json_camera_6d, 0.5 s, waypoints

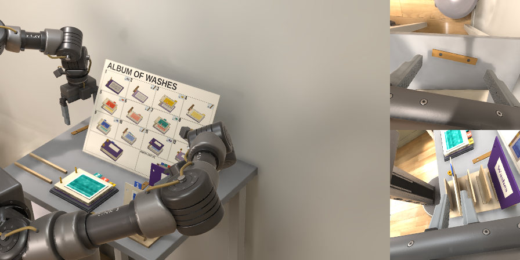R -82 137 1595, -66 42 62, 59 -23 78, 20. L -372 -52 2072, 2 84 54, 74 -38 56, 106. Camera 1136, -2 -84 -54
{"right": {"position": [-0.082, 0.137, 1.595], "rotation": [-0.472, -0.876, 0.097, 0.585, -0.229, 0.778], "gripper": 0.020}, "left": {"position": [-0.372, -0.052, 2.072], "rotation": [-0.675, -0.390, 0.626, 0.738, -0.378, 0.560], "gripper": 0.106}}

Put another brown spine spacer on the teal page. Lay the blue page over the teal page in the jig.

{"right": {"position": [-0.100, 0.195, 1.625], "rotation": [-0.472, -0.877, 0.097, 0.585, -0.229, 0.778], "gripper": 0.020}, "left": {"position": [-0.371, -0.014, 2.096], "rotation": [-0.675, -0.391, 0.626, 0.737, -0.378, 0.559], "gripper": 0.106}}
